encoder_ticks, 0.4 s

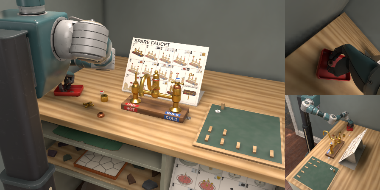R joints 62 -11 -94 64 27 -76 89, 544 229 881, 0 0 -100, 100 -5 0, 26, tips 15 26 125, 24 66 125, 6 68 125, -10 41 60, -22 40 55. Torso joints 799. Base. Camera -636 -498 1512, 87 22 -45, 25 -97 2
2758,1926,974,2771,2357,1185,3059,26,15,26,125,24,66,125,6,68,125,-10,41,60,-22,40,55,799,0,0,2048

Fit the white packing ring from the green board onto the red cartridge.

2763,1929,979,2781,2360,1177,3057,27,15,26,125,24,67,125,6,68,125,-10,39,65,-21,39,59,799,0,0,2048
